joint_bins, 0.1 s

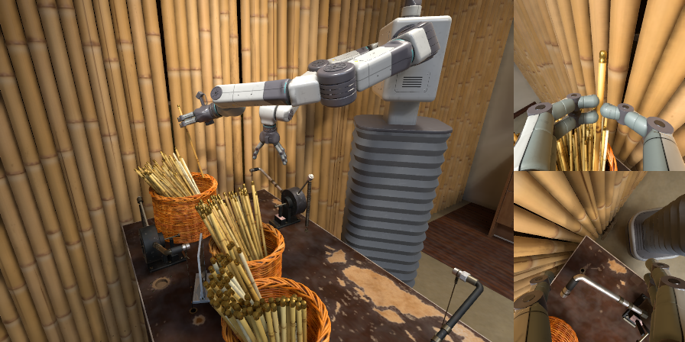R joints 75 -11 -112 60 81 -78 -99, 518 94 203, 3 -21 -98, -100 8 -4, 126, tips 0 -75 145, 12 73 147, -12 74 147. L joints 63 46 -66 63 -135 17 -66, 815 336 408, 93 -11 -35, -15 -99 -8, 1, tips 0 10 129, 12 -8 130, -12 -8 130. Torso joints 467. Camera 261 1326 625, 23 -90 -36, -97 -25 -1

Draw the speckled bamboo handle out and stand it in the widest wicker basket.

128 128 128 128 128 128 128 255 128 128 128 128 128 128 128 128 128 120 124 133 125 118 124 132 0 128 128 128 128 128 128 128 128 128 128
